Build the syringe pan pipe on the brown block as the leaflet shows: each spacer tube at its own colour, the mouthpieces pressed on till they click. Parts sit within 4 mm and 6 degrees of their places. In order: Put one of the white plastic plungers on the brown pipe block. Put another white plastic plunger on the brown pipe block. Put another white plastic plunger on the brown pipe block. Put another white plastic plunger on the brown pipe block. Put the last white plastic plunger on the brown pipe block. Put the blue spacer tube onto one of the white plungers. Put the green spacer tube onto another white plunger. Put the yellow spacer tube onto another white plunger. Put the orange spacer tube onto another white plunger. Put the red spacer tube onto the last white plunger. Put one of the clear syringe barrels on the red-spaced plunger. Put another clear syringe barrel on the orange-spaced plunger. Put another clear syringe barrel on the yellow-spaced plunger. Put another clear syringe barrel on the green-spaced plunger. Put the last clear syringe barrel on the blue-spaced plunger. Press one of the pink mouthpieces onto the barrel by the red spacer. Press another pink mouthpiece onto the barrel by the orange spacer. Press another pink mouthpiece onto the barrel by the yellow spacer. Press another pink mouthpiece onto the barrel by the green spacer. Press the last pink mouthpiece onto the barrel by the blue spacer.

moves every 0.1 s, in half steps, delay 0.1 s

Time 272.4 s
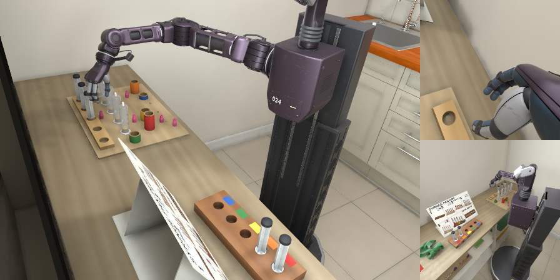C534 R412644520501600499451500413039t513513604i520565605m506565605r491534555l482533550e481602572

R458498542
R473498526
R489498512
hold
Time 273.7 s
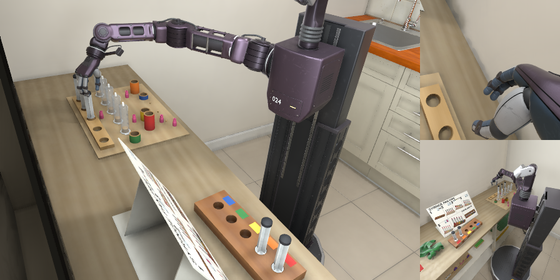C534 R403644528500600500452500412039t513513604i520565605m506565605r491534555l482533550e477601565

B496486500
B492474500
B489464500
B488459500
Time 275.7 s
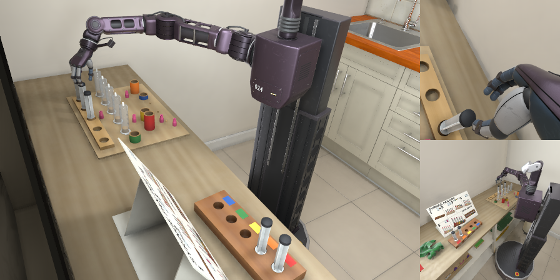C534 R392646549500600500452500412037t513515604i520564605m506564605r491534555l482533550e465601586

R504544505t500499500m499500500r500500501
R503544503m500501501r500500501
R504536501t500503500i501496500m500496500
R504524501t500504500m500495500
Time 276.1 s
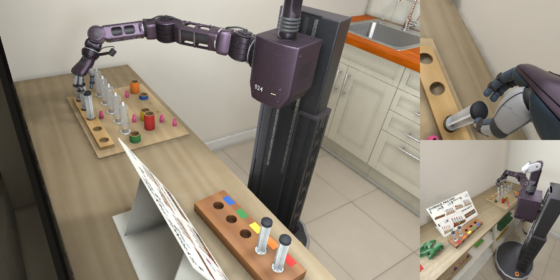C534 R392654550500600500452500412034t513517604i519562605m505563605r492534556l483533550e465604587

R504512501i500496500m500495500
R502504499t500503500i500496500m500496500
Rt500503500i500496500m500495500
Rt500498500i500496500m500495500
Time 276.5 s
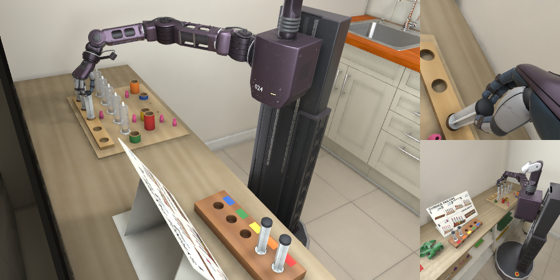C534 R392657551500600500452500412024t513521604i520557605m505557605r492534556l483533550e465605586

Rt500502500i500499500m500499500
Rt501510498i499498499m500497498r500500498l500500499
R504490499t502518495i499495498m500495497l500500498
R504474499t501518495i499493498m500493497r500500497
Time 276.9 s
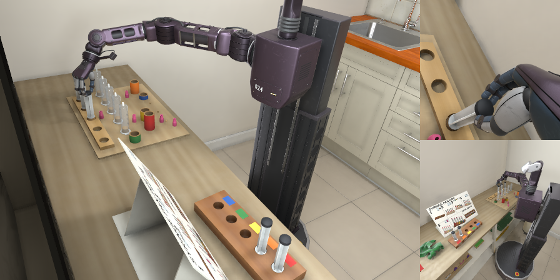C534 R392657550500600500452500412022t513521604i520556605m505556605r492534555l482533549e465605586

R507452495t501517495i499491498m500491497l501500498
R512430492r500500498l501500498
R529428475r500500498
R552442450r500500498l500500498
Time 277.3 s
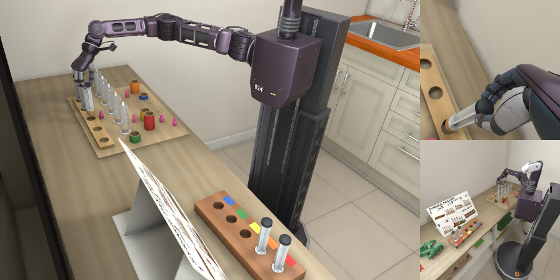C534 R393646549500600500452500412020t513522604i520555605m505556605r492534552l483533547e466603588

R571466430
R578486421500498500500r500500498l500500498
R581500418
R581504418r500500498l500501498
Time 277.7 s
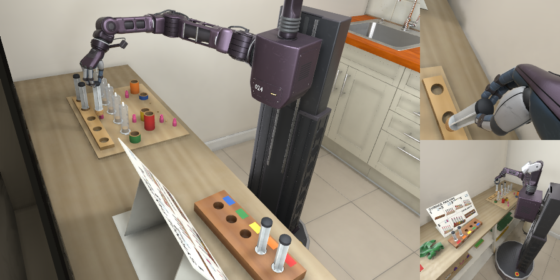C534 R407640535499600500452500412020t513522604i520555605m505556605r492534550l482533545e470602595

R580504419499498498500e501494497
R581502416e494490489
R581502416r500501499l500501499e490490482
R581504418e488490477
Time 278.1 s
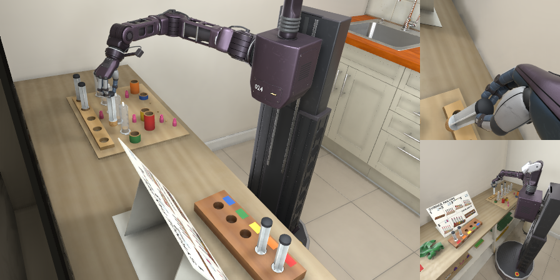C534 R424641518499600500453500412020t513522604i520555605m505556605r492534548l482534543e470601595

R580504419e483488470
R580502419500498500500e481482458
R581504418r499501499
R581502418
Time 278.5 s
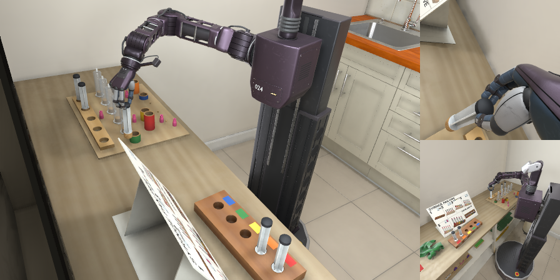C534 R440642501499600500454500411020t513522604i520555605m505556605r492535548l482535543e467598589

R581502418
R581502418499498498500
R581502418
R581502418
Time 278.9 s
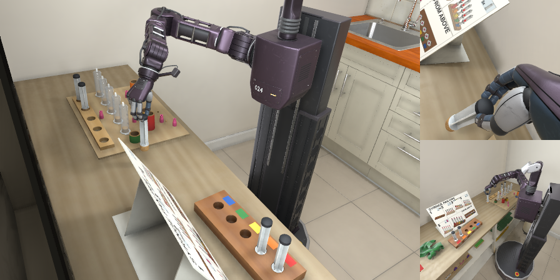C534 R457643484500600500454500411020t513522604i520555605m505556605r491535547l482535543e462594575

R581504418e490478406
R581504418e498478397
R581504418498498501500e504484397
R581502418e512488396
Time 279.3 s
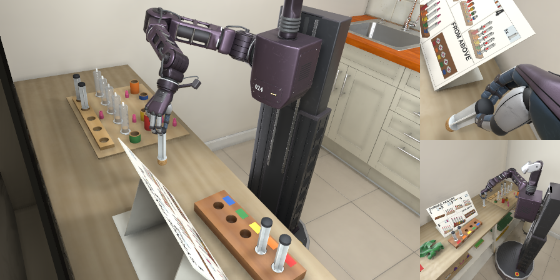C534 R474644468500600500455500411020t513522604i520555605m505556605r491535547l482535543e460589554

R580502419
R581502418500498500500
R583502418
R582502420
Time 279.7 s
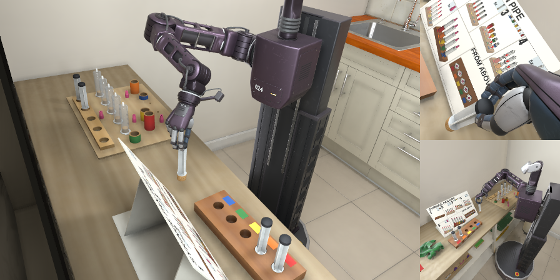C534 R490644451500600500456500410020t513522604i520555605m505556605r491535547l482535543e464588532

R582502420e551496404
R580502421
R580502421498498501500
R580504421
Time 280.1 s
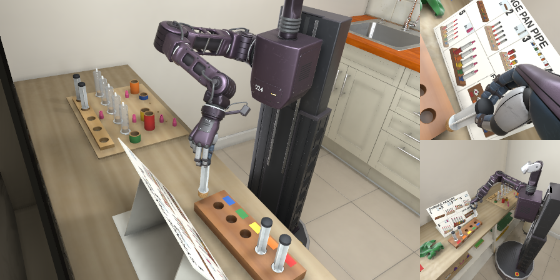C534 R507645434500600501456500410020t513522604i520555605m505556605r491535547l482535543e475588511

R580504421
R582502420e578528426
R577502424500498500500e579532434
R568502434e576526446
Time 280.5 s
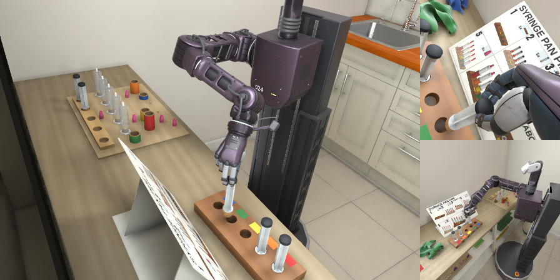C534 R524646417500600501457501410020t513522604i520555605m505556605r491535547l482535543e490592494

R553502447e566514460
R538500463
R520500478
hold
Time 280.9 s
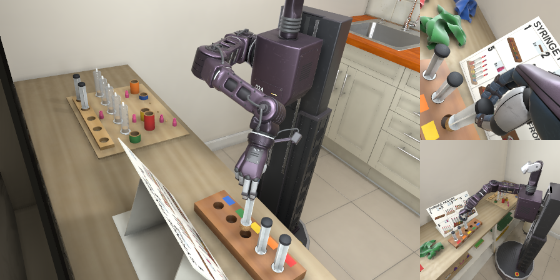C534 R534646407500600501457501410020t513522604i520555605m505556605r491535547l482535543e504595485

hold
R501498502
R501498502498500501500
hold
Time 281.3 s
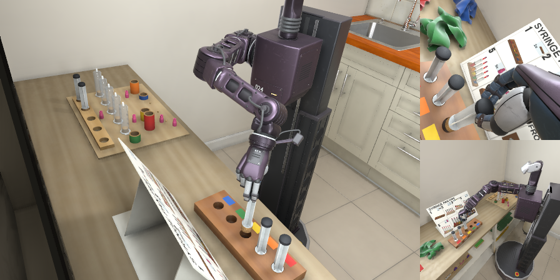C534 R534646406500600501457500410020t513522604i520555605m505556605r491535547l482535543e506596484

hold
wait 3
R499498503
hold
hold
